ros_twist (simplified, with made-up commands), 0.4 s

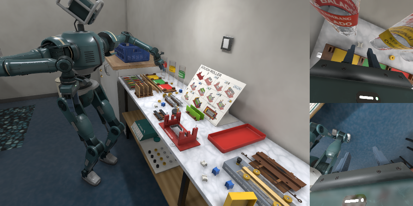R 270 -347 179, 0 1 -100, 51 -86 -1, 66. L 326 690 103, 27 42 -87, 85 -53 0, 37. Base. Camera 908 -842 597, -34 81 -48, 91 41 4

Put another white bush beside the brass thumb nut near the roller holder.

right_twist: {linear: {x: 0.000, y: 0.000, z: 0.000}, angular: {x: 0.00, y: 0.00, z: 0.00}}
right_gripper: {position: 0.066}
left_twist: {linear: {x: 0.011, y: 0.017, z: -0.123}, angular: {x: 0.00, y: 0.00, z: 0.00}}
left_gripper: {position: 0.037}
cmd_vel: {linear: {x: 0.000, y: 0.000}, angular: {z: 0.000}}
